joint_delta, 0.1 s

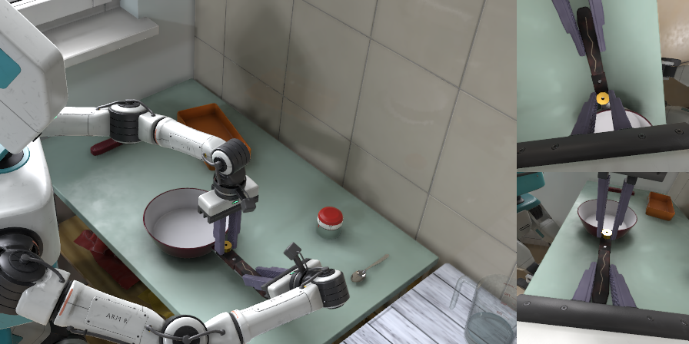R joints 66 29 -43 44 -75 106 -94, 541 -173 833, -27 76 -59, 94 34 0, 27. L joints 85 -9 -72 56 -104 103 168, 506 -76 849, 0 0 -100, -96 -27 0, 24. Torso joints 241. Base. Camera 58 -1187 2093, 32 69 -65, 93 -36 7

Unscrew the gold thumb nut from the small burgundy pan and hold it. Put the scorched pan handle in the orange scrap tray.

R499501500502499499500473 L502500502500501502499476 B500500500
